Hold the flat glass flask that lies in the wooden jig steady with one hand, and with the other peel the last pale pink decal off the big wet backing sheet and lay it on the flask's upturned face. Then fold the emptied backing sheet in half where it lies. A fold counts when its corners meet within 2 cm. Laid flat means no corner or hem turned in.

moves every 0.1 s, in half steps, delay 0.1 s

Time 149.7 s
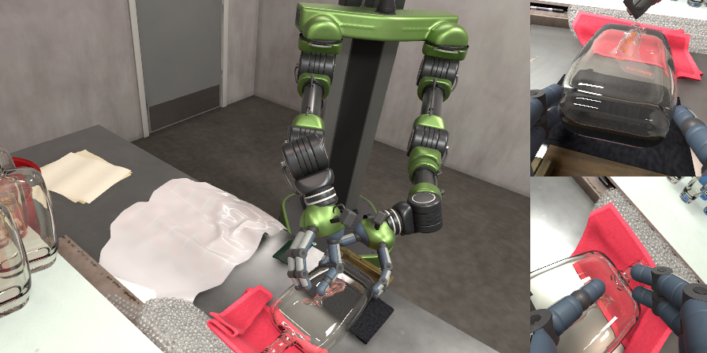C533 R532634367481558421414452485024t500479645i512520647m488520647e538628488 L557652392446535424418500558103t500560646i512441647m488440647e630629506

R506506498508540474500
R504504499509538476500
R504504499505528484500
hold
hold
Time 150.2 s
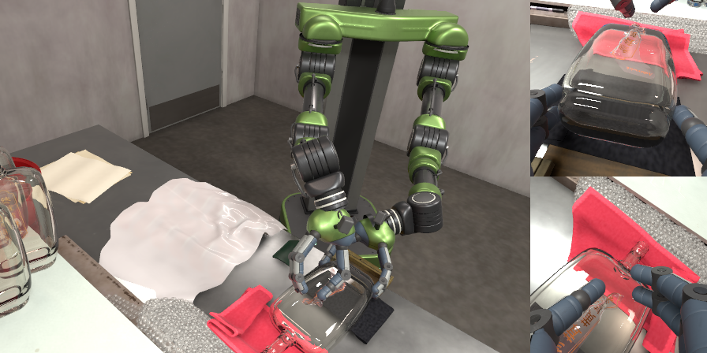C533 R533635367472566430406466505024t500479645i512520647m488520647e541625486 L557652392446535424418500558103t500560646i512441647m488440647e630629506

R501498504499500498500
hold
hold
R501498502500500500500
hold
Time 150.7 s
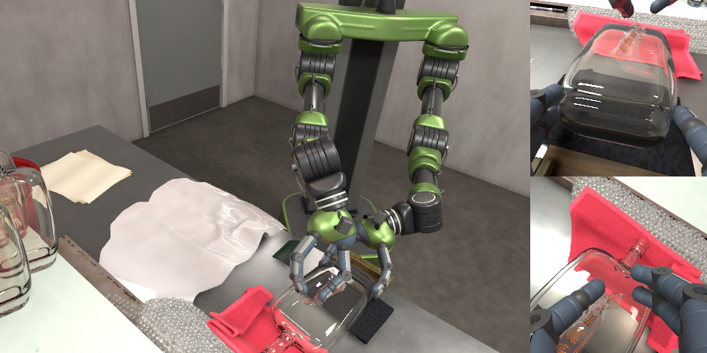C533 R533636367471567431405469509024t500479645i512520647m488520647e541625486 L557652392446535424418500558103t500560646i512441647m488440647e630629506

hold
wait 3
R501496502
hold
hold
hold
